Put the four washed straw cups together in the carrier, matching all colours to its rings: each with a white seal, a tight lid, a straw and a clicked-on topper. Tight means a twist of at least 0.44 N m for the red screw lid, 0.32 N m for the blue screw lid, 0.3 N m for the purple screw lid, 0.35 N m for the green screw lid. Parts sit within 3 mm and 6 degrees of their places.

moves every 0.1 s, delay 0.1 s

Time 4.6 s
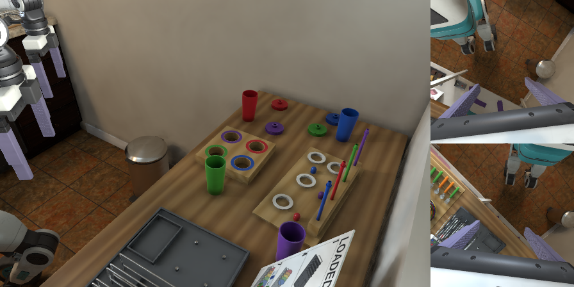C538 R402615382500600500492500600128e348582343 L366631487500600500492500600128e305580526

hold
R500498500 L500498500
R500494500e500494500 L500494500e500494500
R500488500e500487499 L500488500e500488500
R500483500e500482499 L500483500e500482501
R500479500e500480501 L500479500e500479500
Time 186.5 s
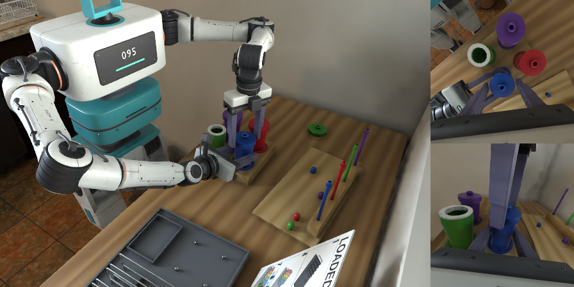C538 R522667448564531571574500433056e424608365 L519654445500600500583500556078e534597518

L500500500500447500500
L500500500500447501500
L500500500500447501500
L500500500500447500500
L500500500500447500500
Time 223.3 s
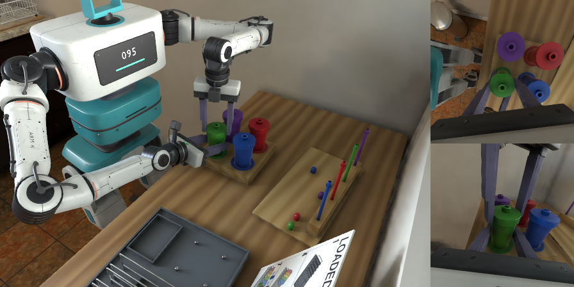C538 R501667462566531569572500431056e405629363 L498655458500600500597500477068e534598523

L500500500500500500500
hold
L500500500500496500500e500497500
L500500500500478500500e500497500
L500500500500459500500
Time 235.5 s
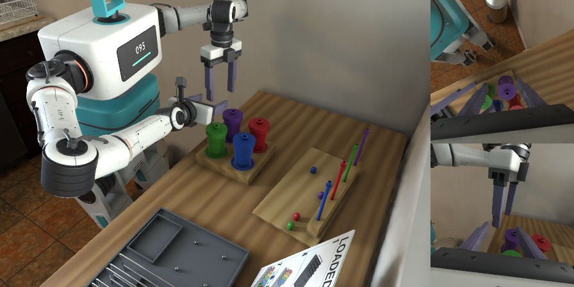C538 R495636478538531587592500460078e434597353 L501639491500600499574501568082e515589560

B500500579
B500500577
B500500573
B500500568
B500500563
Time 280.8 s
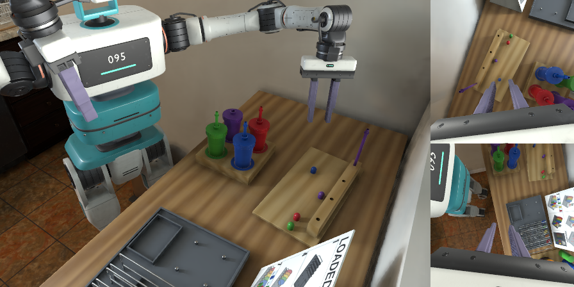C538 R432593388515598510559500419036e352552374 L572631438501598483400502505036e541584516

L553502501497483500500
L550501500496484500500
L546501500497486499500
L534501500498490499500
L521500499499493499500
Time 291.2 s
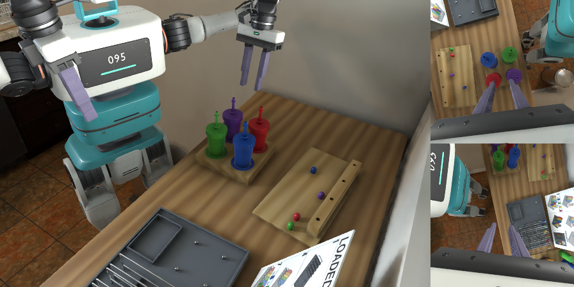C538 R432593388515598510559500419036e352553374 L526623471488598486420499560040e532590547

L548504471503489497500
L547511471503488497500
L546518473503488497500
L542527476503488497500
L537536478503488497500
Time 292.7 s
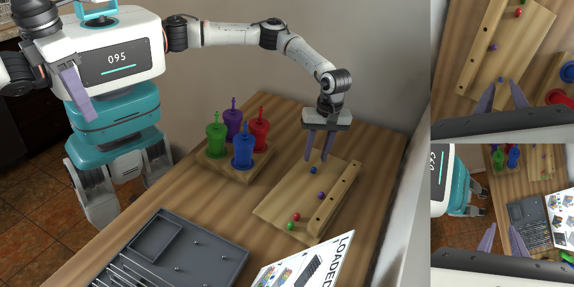C538 R432593388515598510559500419036e352552374 L574670441499600500400499505040e542595508

L501503500500499499500
hold
hold
hold
hold
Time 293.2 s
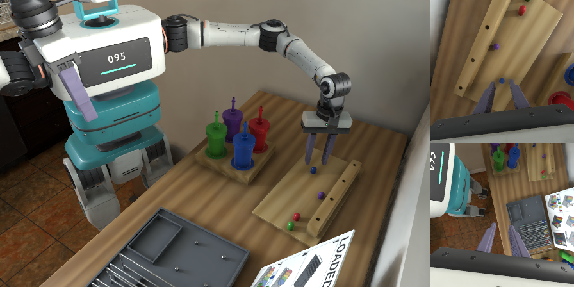C538 R432593388515598510559500419036e352553374 L575672441500600500400500504040e542596508

L501507500
L501514501
L501520501
L501521500
L500516500
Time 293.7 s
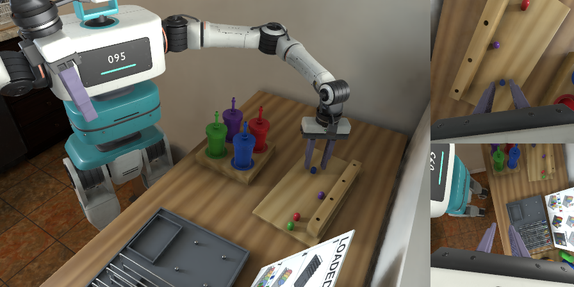C538 R432593388515598510559500419036e352553374 L576678441500600500400500504040e542598507

L500508500
L500503500
hold
hold
L500500500500500500460
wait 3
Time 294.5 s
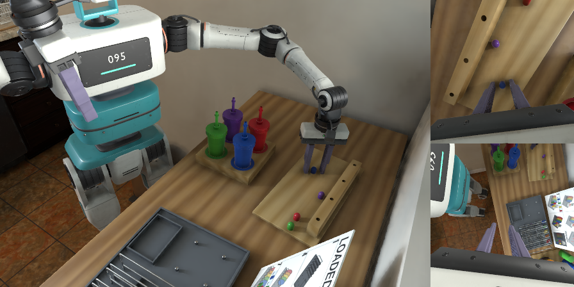C538 R432593388515598510559500419036e352553374 L576682441500600500400500504040e542599506

hold
hold
L500499500
L500494500
L500488500
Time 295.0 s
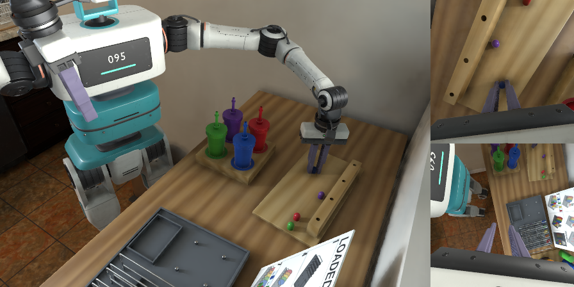C538 R432593388515598510559500419036e352553374 L576681441500600500400500504017e542599506

L500481500
L499478500
L499483500
L500491500
L501496500
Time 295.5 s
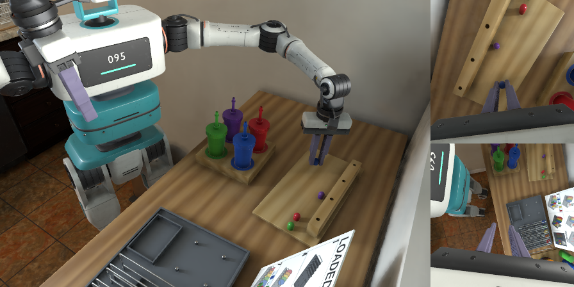C538 R432593388515598510559500419036e352552374 L575672441500600500400500504017e542596508

hold
hold
hold
L496493500500501500500
L492484501500502500500
L486472502500503500500
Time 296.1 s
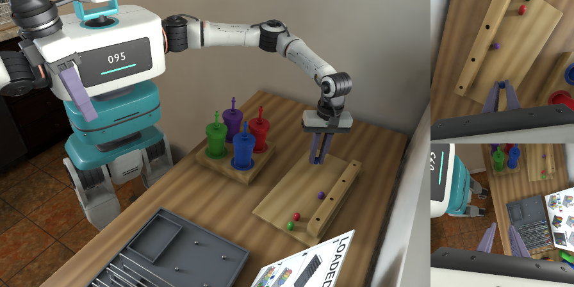C538 R432593388514598510559500419036e352553374 L575670441500600500400500504017e542595508

L480462503500505501500e499484512
L477456504500506501500
L476454504501506501500
L473455504501506501500
L470457504501506501500
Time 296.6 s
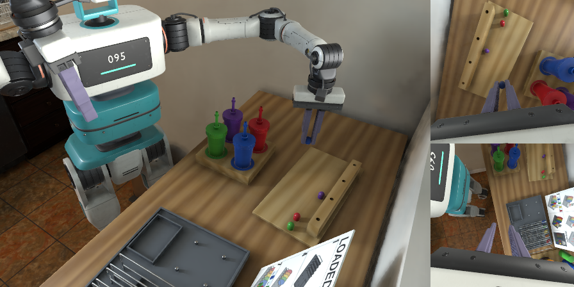C538 R432593388514598510559500419036e352552374 L565650443500600500401500513017e542588514

L464464505500507500500
L458473506500507501500
L453485507501506501500
L450495507501506501500
L449501508501506501500e499497506
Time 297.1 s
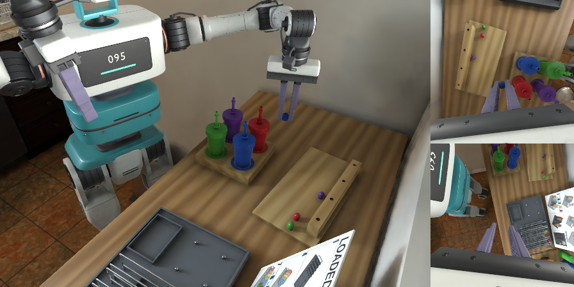C538 R432593388514598510559500419036e352552374 L544633445501600500403501525017e541584519

L452501507500505501500e499496504
L463500505500504501500e499496499
L476501503
L486501501500501502500
L491500500500501501500
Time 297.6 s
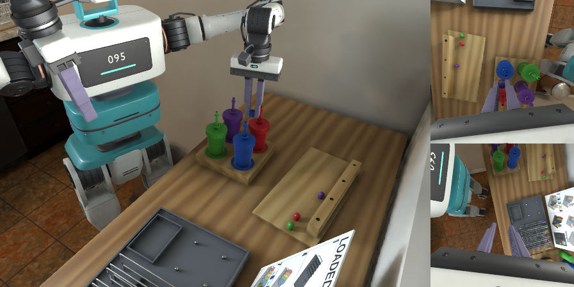C538 R432593388515598510559500419036e352553374 L523633449501600500406501533017e540582520

hold
hold
hold
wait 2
L498501497
L497502493
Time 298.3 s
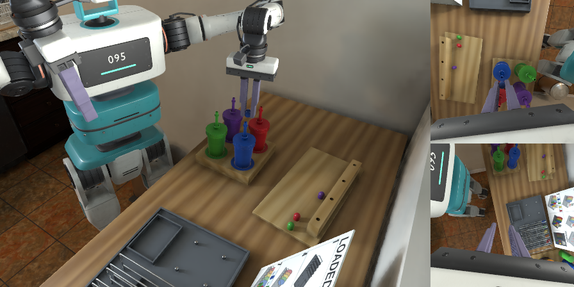C538 R432593388515598510559500419036e352553374 L520633449500600500406500534017e540582520

L496503491
L496503491
L498505495
L500508498
L500510500
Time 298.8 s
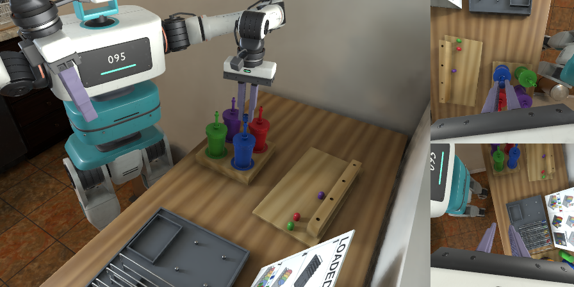C538 R432593388515598510559500419036e352553374 L518635445500600500406500534017e541582515

L500511500
L500510500
L500508500
L500508501
hold
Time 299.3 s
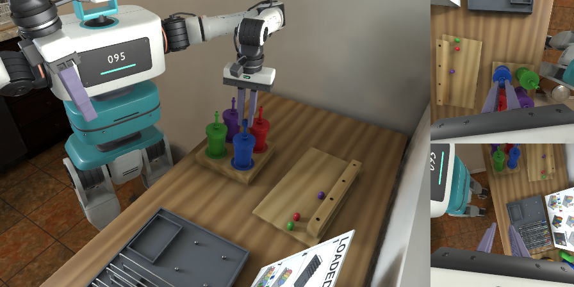C538 R431593388515598510559500419036e352553374 L518638445500600500406500534017e541583516

L501508501
hold
L500507501
L500502501
L500495501
L501489500
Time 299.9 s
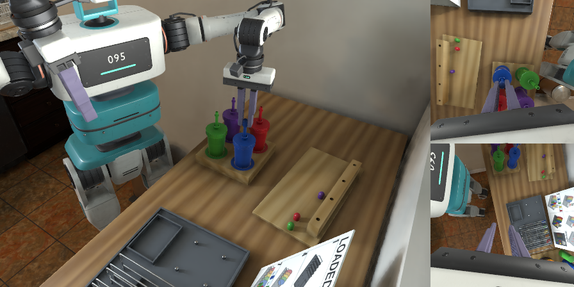C538 R432593388515598510559500419036e352553374 L518638445500600500406500534017e541583516

L500486500
L499490500
L500494500
hold
hold
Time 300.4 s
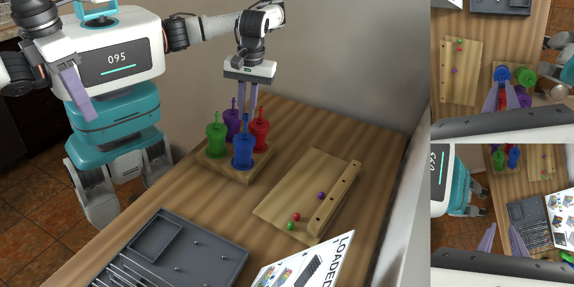C538 R432593388515598510559500419036e352553374 L519633445500600500406500534017e541582515

L500500500
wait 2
L500507500
L500513500
L500512500
L500508500500500500523
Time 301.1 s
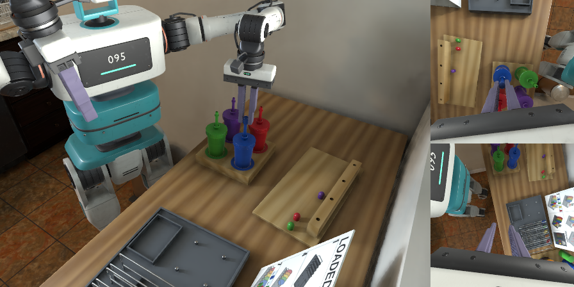C538 R432593388515598510559500419036e352553374 L519637445500600500406500534017e541583515

hold
hold
hold
hold
hold
L500493500
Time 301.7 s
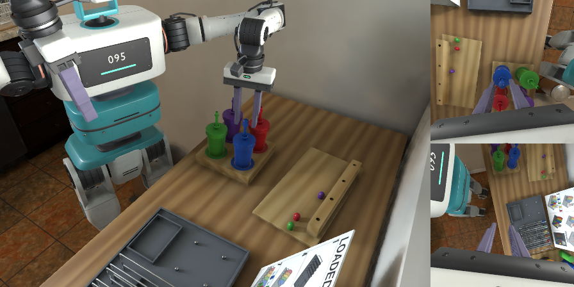C538 R432593388515598510559500419036e352553374 L519638445500600500406500534040e541583516

L501484499
L505475492500499500500e498486491
L511470484500498500500
L518478471500498500500
L525490461500497500500
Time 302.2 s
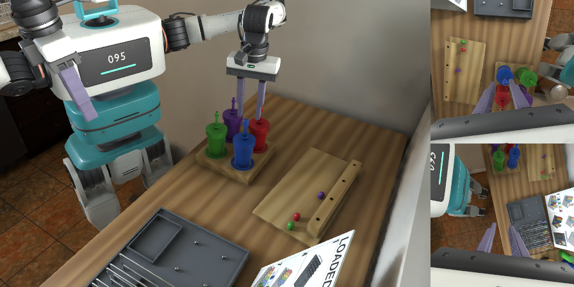C538 R432593388515598510559500419036e352552374 L521628442500600500405500533040e540579512

L529498457500497500500
L529503457500497500500
L528509457499496499500
L527516459499496499500
L525526463499496499500
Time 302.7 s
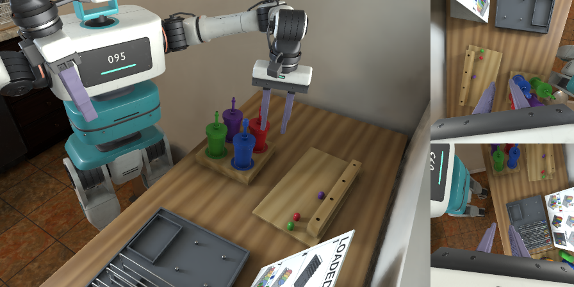C538 R432593388515598510559500419036e352552374 L535627419499600501404499527040e538577492

L523535467499496499500
L519541472499497499500
L515546477499497499500
L513549481499497498500
L512549483499497498500
